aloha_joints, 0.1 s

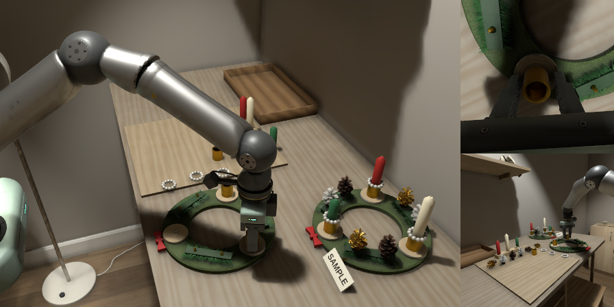R joints -7 56 -47 78 42 65 159, 624 -206 929, 0 1 -100, 42 91 0, 40. Torso joints 538. Camera 387 -767 1572, 26 78 -57, 94 -33 -1
[-0.127, 0.969, -0.821, 1.361, 0.736, 1.128, 2.782, 0.36, 0.538]

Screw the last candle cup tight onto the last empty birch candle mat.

[-0.129, 0.962, -0.825, 1.359, 0.732, 1.137, 2.786, 0.36, 0.538]
